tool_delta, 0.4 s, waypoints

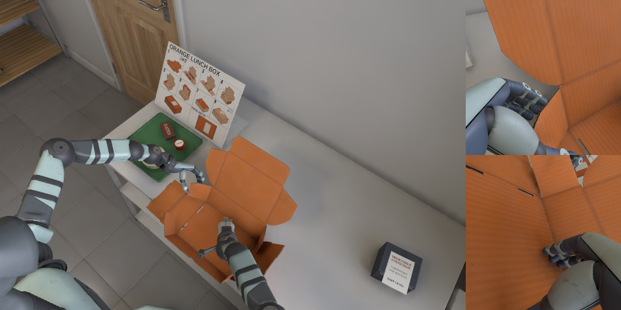R -33 1153 446, 0 100 4, -3 -4 100, 81, tips 12 -10 103, 18 88 105, 3 88 105, -11 90 103. L -143 1081 613, 35 71 -61, -69 -25 -68, 61, tips 13 -3 105, 17 -77 105, 3 -76 105, -10 -76 102. Base. Camera 1166, 0 82 57, 100 0 0

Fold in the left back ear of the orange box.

R498496511501501500490t503517505i500501500m500494502r500500500 L522503516500501503499t500500500i501502500m500500500r500500500 B500499500
